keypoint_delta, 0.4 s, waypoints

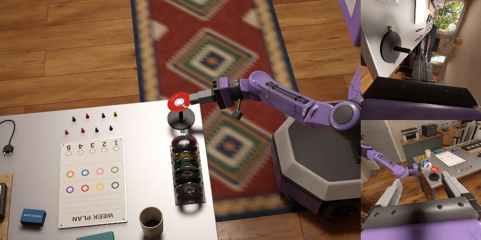R 85 1304 1449, -21 26 -94, -98 -4 21, 94. L -25 1503 1161, -97 23 -3, -24 -97 6, 1. Camera 1602, -4 81 58, 100 4 0

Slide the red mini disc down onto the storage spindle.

R500500500 L502527502501499494498490497
